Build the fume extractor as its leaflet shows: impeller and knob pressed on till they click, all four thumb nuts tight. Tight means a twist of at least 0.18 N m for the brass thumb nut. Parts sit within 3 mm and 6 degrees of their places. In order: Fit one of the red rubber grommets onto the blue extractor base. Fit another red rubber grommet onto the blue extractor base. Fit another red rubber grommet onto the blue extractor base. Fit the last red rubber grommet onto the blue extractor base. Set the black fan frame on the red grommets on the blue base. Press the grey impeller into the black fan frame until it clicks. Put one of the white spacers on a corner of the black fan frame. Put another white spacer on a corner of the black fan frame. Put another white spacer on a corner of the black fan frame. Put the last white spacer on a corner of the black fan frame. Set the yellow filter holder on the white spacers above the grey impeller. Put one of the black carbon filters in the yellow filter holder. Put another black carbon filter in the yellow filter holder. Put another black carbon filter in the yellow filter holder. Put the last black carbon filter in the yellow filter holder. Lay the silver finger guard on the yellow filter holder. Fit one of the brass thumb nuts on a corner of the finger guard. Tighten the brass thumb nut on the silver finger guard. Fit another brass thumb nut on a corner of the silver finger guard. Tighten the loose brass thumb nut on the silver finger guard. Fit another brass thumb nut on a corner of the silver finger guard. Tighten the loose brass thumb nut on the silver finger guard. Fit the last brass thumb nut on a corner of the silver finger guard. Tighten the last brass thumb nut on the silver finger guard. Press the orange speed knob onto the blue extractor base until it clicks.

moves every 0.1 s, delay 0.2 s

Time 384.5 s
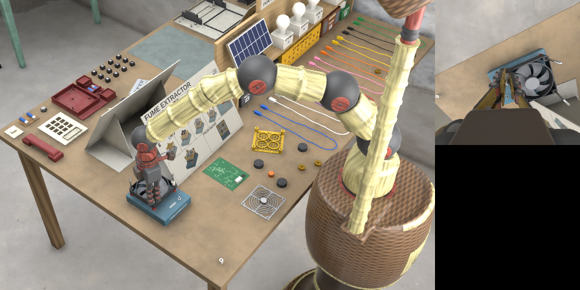C545 R447856549500600500449500586008e532723546

hold
R501499500500500500513
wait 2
R502498500
hold
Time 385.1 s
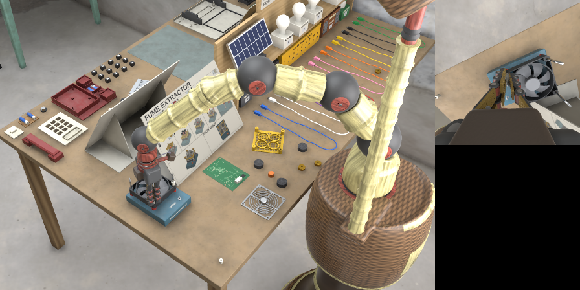C545 R447857549500600500449500586008e532724546

hold
hold
hold
R501488501
R501477500
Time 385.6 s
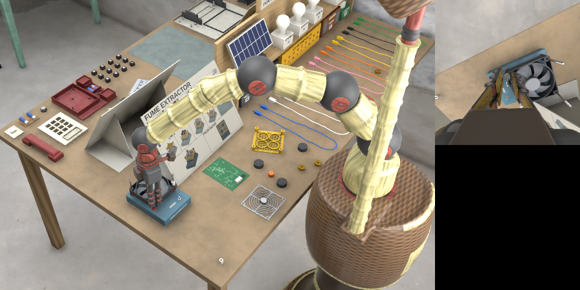C545 R447857549500600500449500586022e532724546

R501463500
R503457499500500500503
R509460494
R519472486
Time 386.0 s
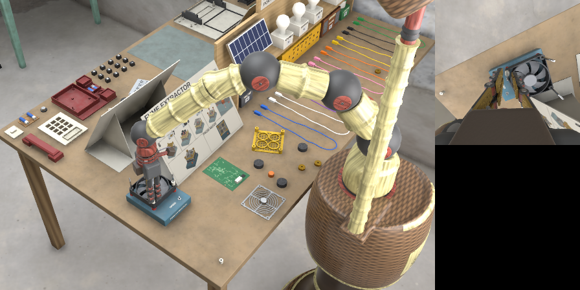C545 R447849549500600500449500586022e535719546

R529489476
R537502469
R542509467
R543511467
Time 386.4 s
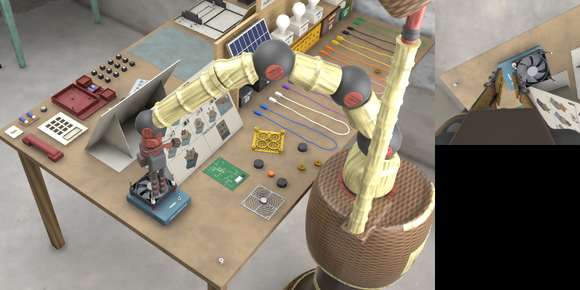C545 R452837545499600500449500586024e543708543

R543512467
R542512467
R541511466
R542511466
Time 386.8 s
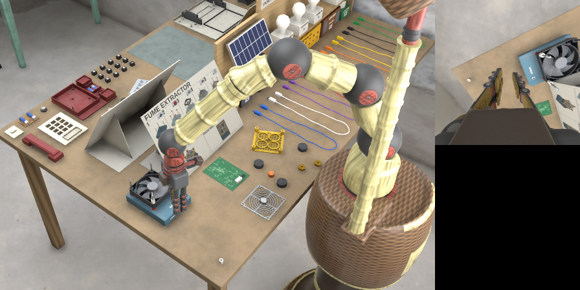C545 R472842528500600500449499586025e551703536

R542512467
R542512467
R540512469
R535511472
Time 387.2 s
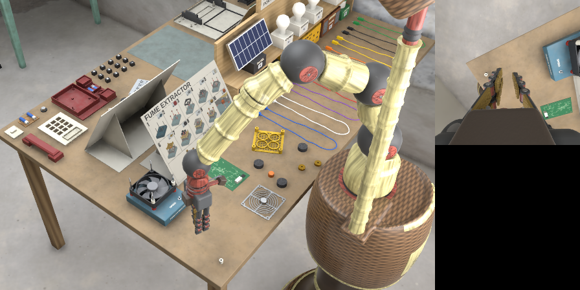C545 R488847516500600500449499586025e558700529

R525513481
R514514490
R506510497
hold
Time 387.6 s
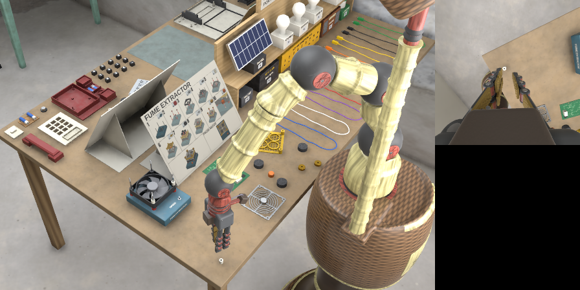C545 R504854502499600501449499586025e562699522

hold
hold
R501505499
R501514499
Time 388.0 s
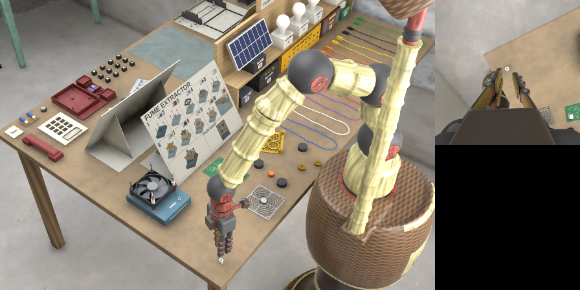C545 R506857501500600500449500586025e561701521

R501523499
R502528499
R502526500
R502520500
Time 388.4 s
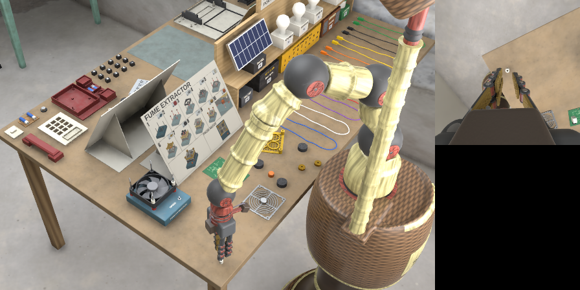C545 R505863501500600500449500586025e558705520

R502513501
R502507501
R501502500
hold
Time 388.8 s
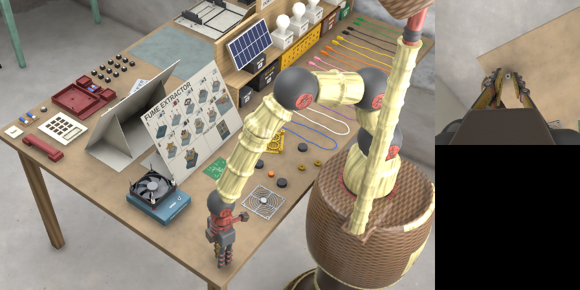C545 R506873501501600500449500586025e553711518

hold
hold
R501498500500500500476
hold
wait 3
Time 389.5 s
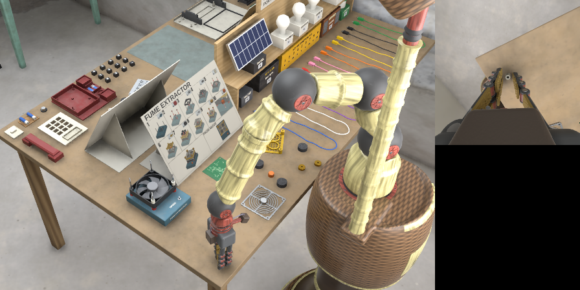C545 R506874501500600500449500586025e552712518

hold
hold
hold
hold
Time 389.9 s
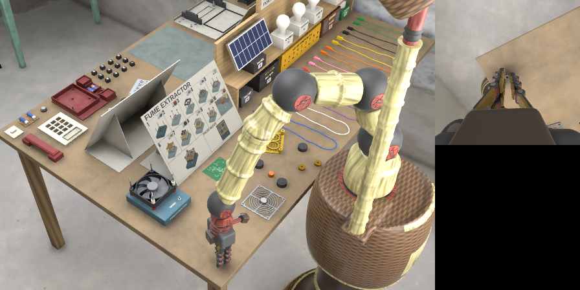C545 R506874501500600500449500586011e552712518

hold
hold
hold
R500490502
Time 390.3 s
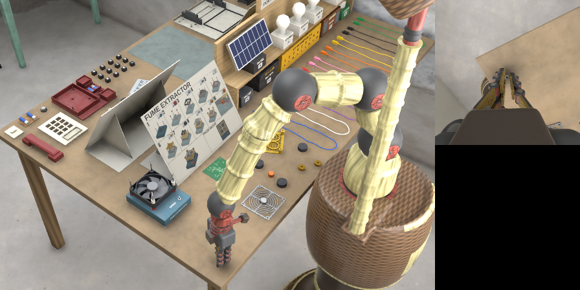C545 R506874501500600500449500586010e552712518

R498480504
R489473510
R480471518
R470472525
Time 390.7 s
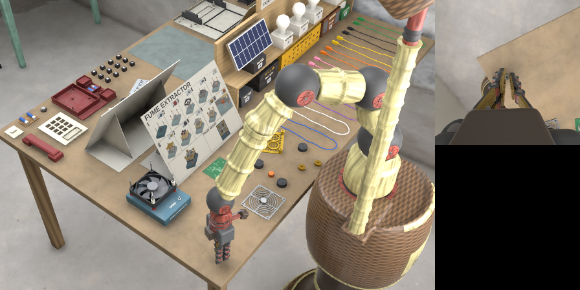C545 R504869502500600500449500586010e554710519

R465476530
R463478531
R464477530
R465476530
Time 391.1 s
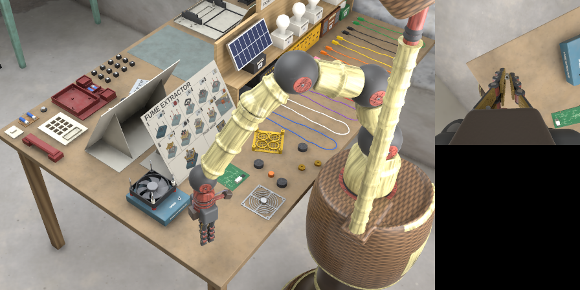C545 R491858513501600499449501586010e553705527

R465476530
R465477531
R464477531
R464477530
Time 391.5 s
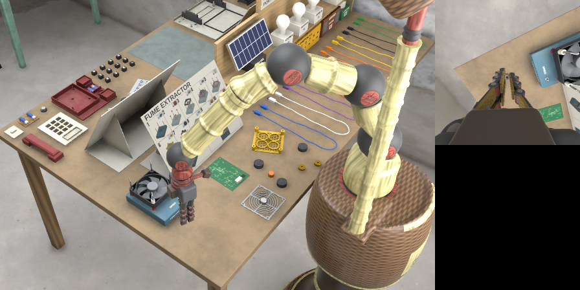C545 R476850524501600499449501586009e549705534

R464478530
R464480531
R463481531
R462482532
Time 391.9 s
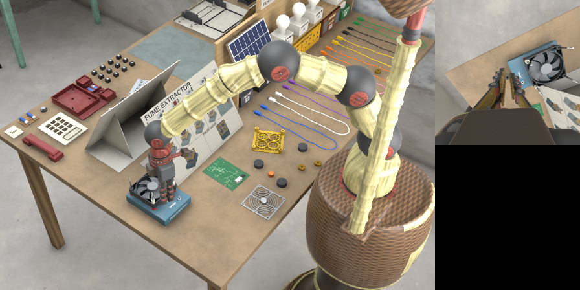C545 R458840539501600499449501586009e544708541

R462484532
R463485532
R463487532
R468493528
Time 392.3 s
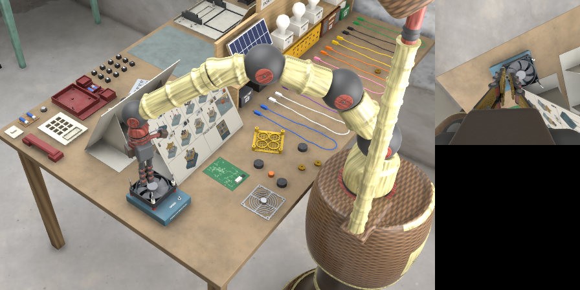C545 R441833553501600500449501586009e536715547

R475500522
R485508513
R495511506
R501507501
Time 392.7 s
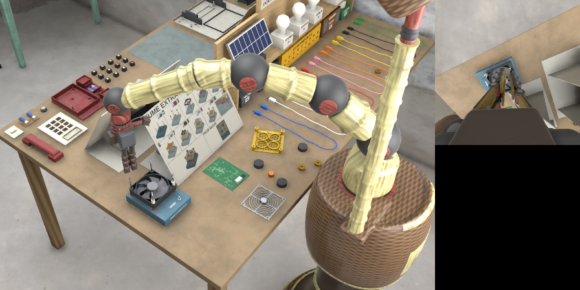C545 R427832564501600500449501586009e527726553

hold
hold
R502499500
hold
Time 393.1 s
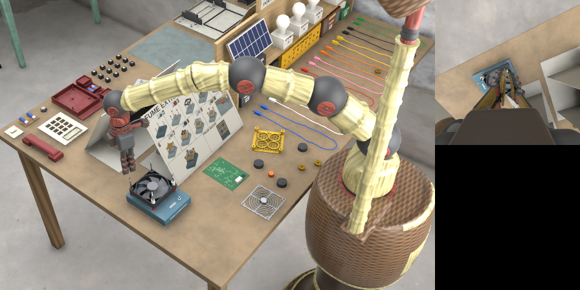C545 R426835565500600500449500586009e526729554

hold
hold
hold
hold
R502504500
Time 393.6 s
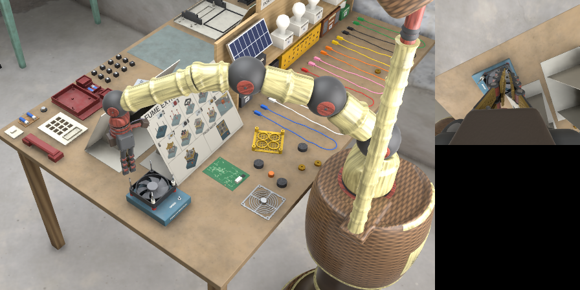C545 R426835565500600500449500586009e526730554

R501511500
R502514500
R502513500
R502510500
R502507500
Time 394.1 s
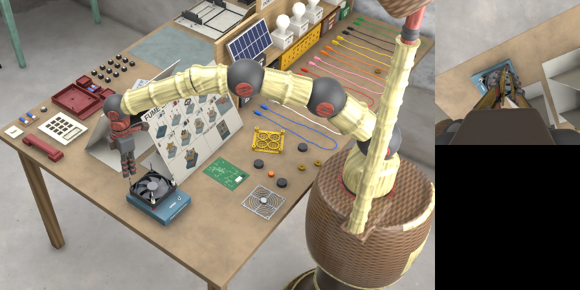C545 R426838565501600500449500586009e525732554

R502504500
R502504500
hold
hold
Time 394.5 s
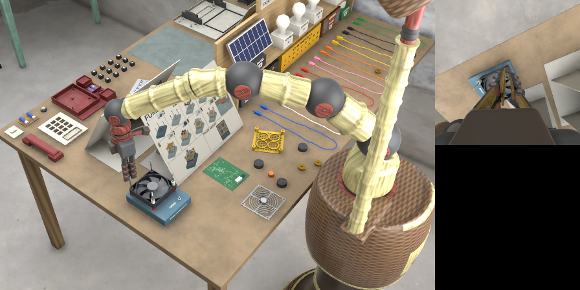C545 R426844565500600500449500586009e524734554

hold
hold
R502508500
R502518500
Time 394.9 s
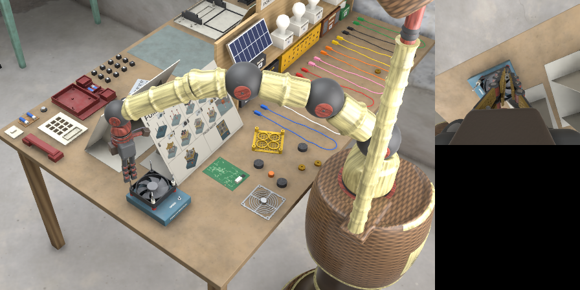C545 R426844565500600500449500586009e524734554

R502523500
R502520500
R501513500
R502508500
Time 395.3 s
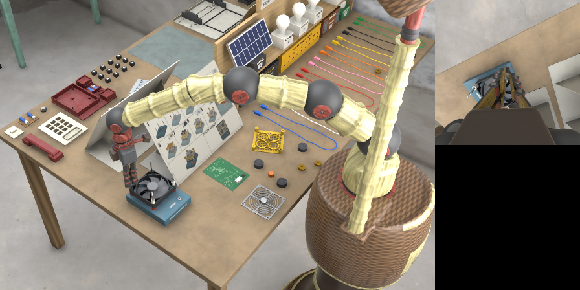C545 R426853565501600500449500586009e522738555

hold
R502499500
hold
hold
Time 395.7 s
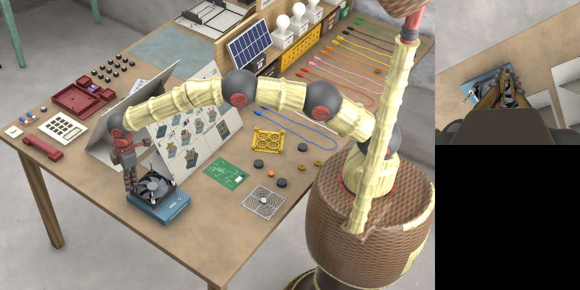C545 R426856565500600500449500586009e521741555

R502498500500500500512
hold
hold
hold
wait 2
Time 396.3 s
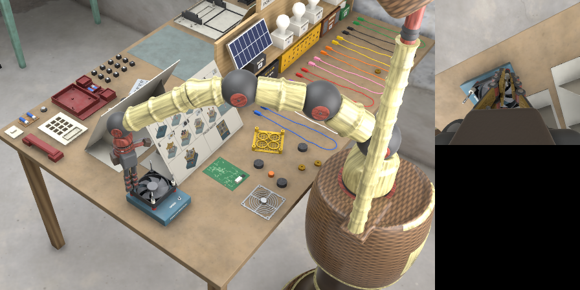C545 R426856565501600500449500586011e521741555

hold
hold
R501488500
R501476500
R501461500
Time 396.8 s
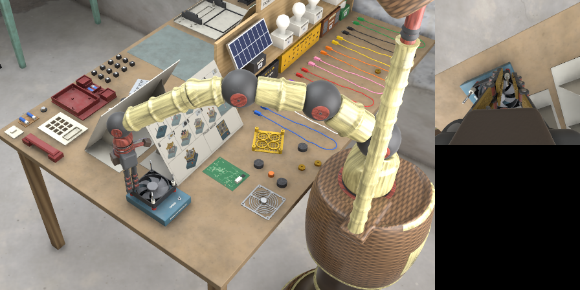C545 R426856565501600500449500586022e521741555

R503452500
R502445501
R502444500500500500500
R501443500
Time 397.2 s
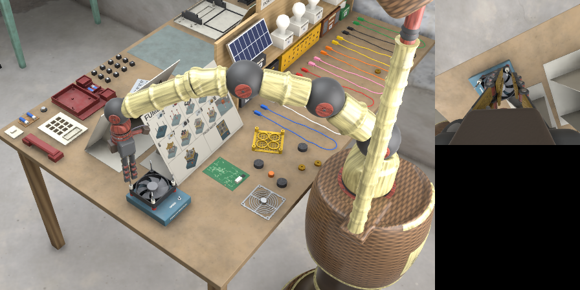C545 R426839565500600500449500586022e524733554

R501442500
R501445500
R502450500
R502460500
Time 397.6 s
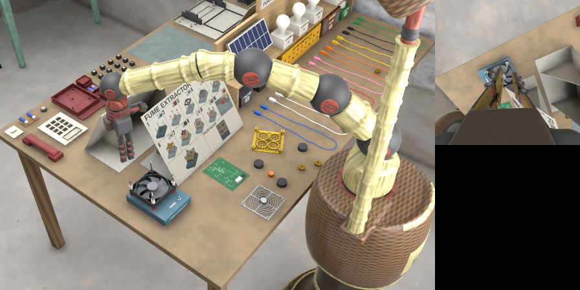C545 R426815565499600500449500586022e529722554

R502470500
R502485500
hold
hold
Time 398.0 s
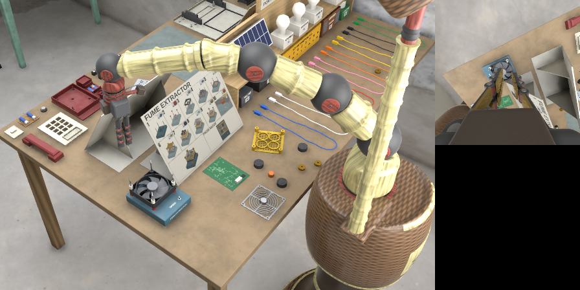C545 R426801565500600500449500586022e531718554

hold
hold
B500503500
B499507500
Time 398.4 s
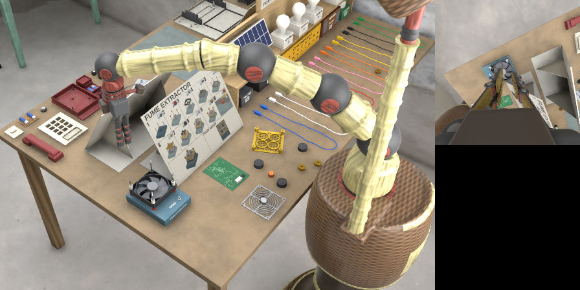C545 R426800565500600500449500586022e531718554

B498513500
B497518500
R501498499 B497523499
B497528499
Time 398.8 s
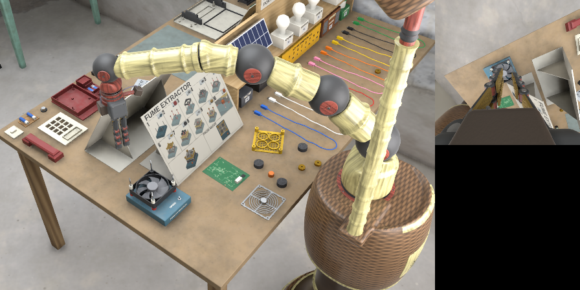C545 R424800561500600500449500586022e529718551

B496533500
B495538500
B494542499
B494545499
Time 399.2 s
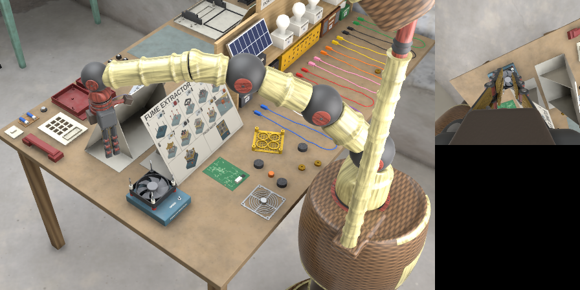C545 R417800551500600500449500586022e523718541

B494548499
B493550499
B493553500
B493555500
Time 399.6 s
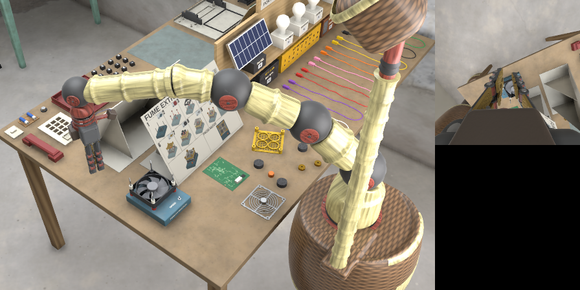C545 R407800534500600500449500586022e513718524

B492556499
B492556499
B493556499
B493556499
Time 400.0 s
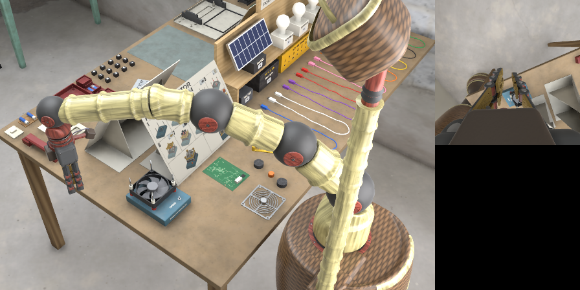C545 R395800513500600500450500586022e502718504

B492555499
B493554499
B493552500
B493549500
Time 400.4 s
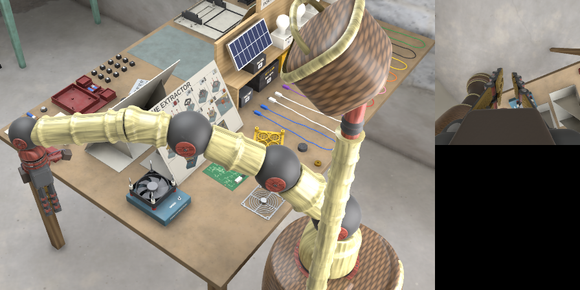C545 R383800493500600500450500587022e489718483

B494546499
B495542499
B495539499
B495535500
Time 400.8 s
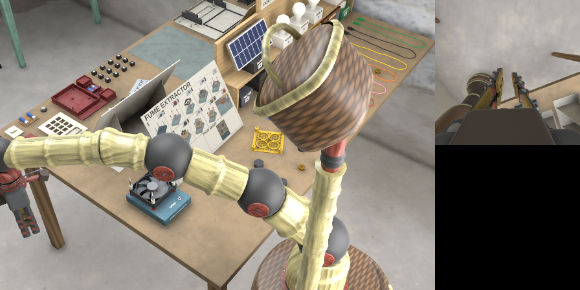C545 R372800475500600500450500587022e478718465

B496530500
B497525500
B497520499
B498515499
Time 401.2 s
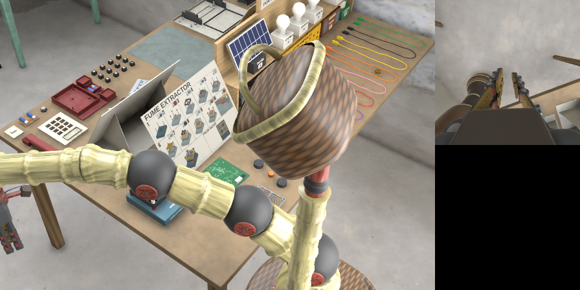C545 R365800463500600500450500587022e471718452

B499509500
B500504500
B500503497
B500505491
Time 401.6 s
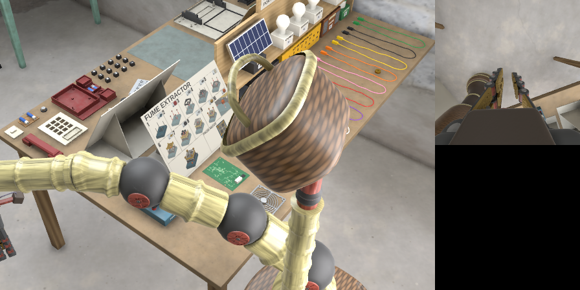C545 R362800458500600500450500587022e467718446

B500508484
B500512477
B500516471
B501520464
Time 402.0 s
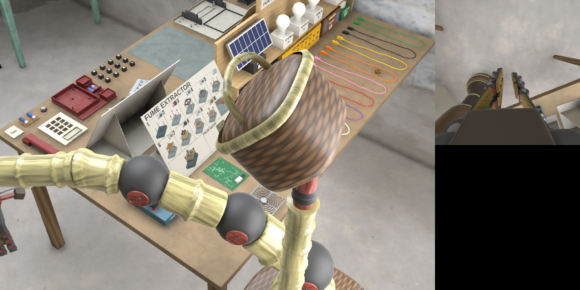C545 R362800462500600500452500588022e466718446

B501523458
B501526452
R503498500 B502529446
B502533441
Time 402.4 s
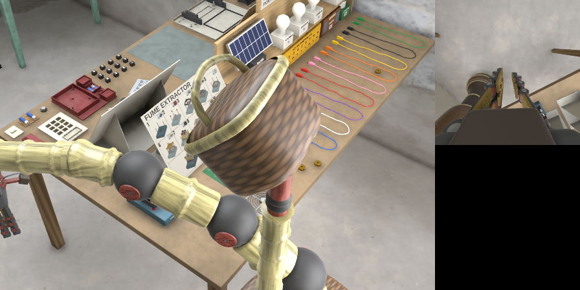C545 R361800479500600500464500593022e463718451

B502535436
B502537432
B502540428
B503542424
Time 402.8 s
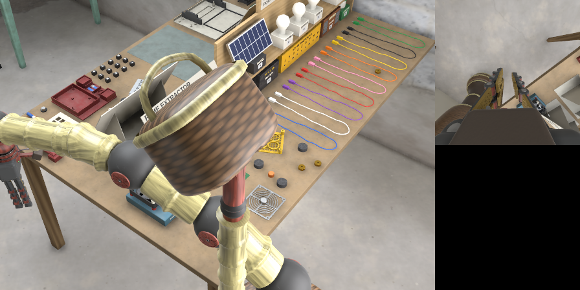C545 R363800505500600500481500598022e459718458

B503543421
B503544419
B503546418
B504547416
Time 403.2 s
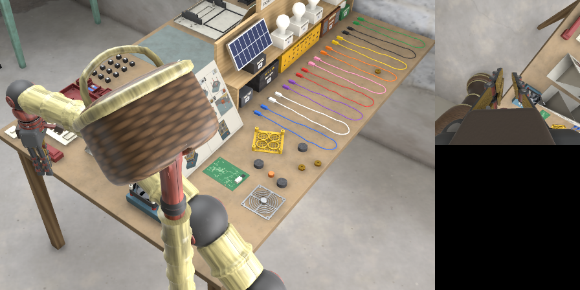C545 R374800537500600500504500600022e456718469

B504547415
B504546415
B503546416
B503546417
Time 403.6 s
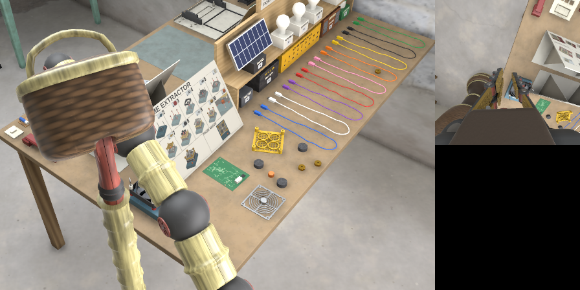C545 R393800568500600500529500596022e455718481

B503545418
B503543421
B503542424
B503541427
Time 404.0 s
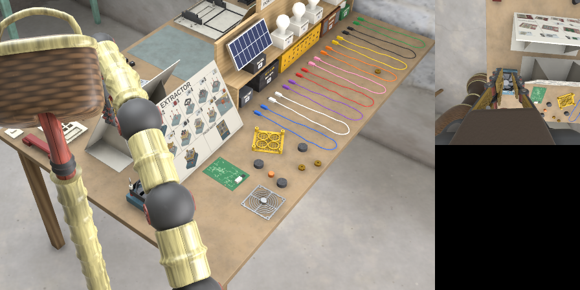C545 R415800589500600500550500587022e457718493

B503539430
B502536434
B502533439
B502530445
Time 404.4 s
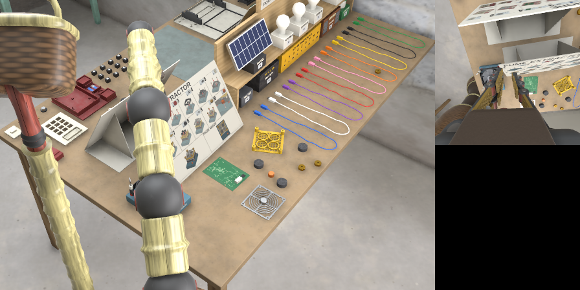C545 R442800606500600500568500574022e462718503

B501528450
B501525456
B501521462
B500517468
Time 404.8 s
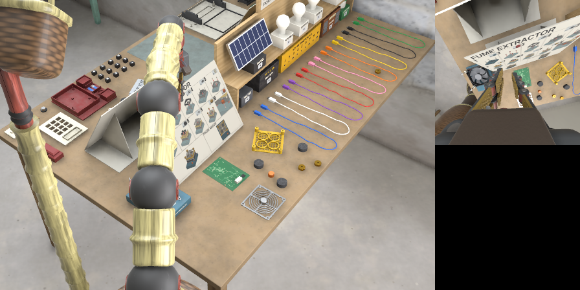C545 R468800615500600500580500560022e467718509

B500514475
B500510482
B500506489
hold
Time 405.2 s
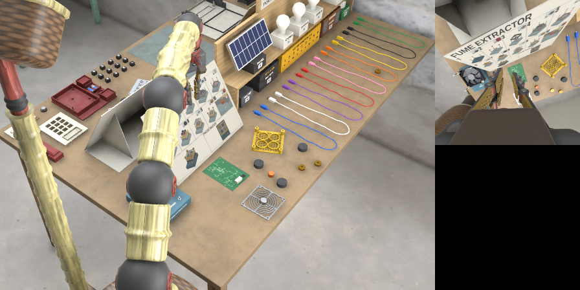C545 R480800618500600500585500552022e470717512

B501504499
B501510500
B500517500
B500524500
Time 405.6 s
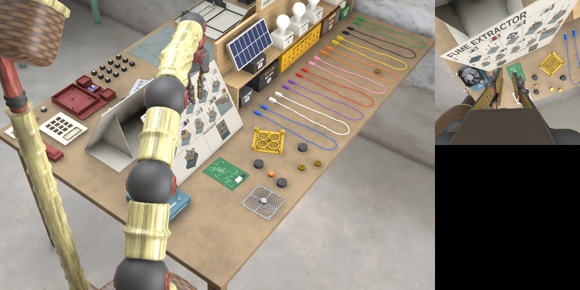C545 R481799618500600500586500551022e470718514

B501530500
B501536501
B501542501
B501547500
